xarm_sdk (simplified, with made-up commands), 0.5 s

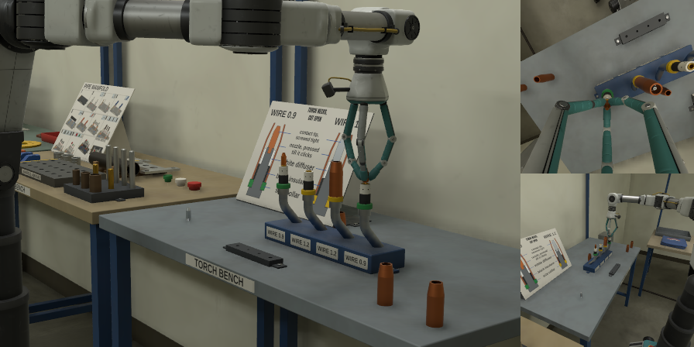R 540 -532 194, 0 0 -100, 90 44 0, 6, tips 0 -9 199, 8 4 199, -9 4 200. Base. Camera -818 -1569 482, 70 69 -17, 70 -71 1
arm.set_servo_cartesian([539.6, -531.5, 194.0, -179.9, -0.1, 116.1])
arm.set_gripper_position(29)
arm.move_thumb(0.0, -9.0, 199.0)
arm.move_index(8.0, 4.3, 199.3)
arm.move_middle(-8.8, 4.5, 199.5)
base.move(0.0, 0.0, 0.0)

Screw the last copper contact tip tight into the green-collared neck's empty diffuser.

arm.set_servo_cartesian([540.2, -530.9, 194.4, -179.8, -0.1, 108.8])
arm.set_gripper_position(67)
arm.move_thumb(0.0, -13.9, 199.5)
arm.move_index(12.0, 6.5, 199.5)
arm.move_middle(-12.5, 7.0, 199.9)
base.move(0.1, 0.0, 0.0)
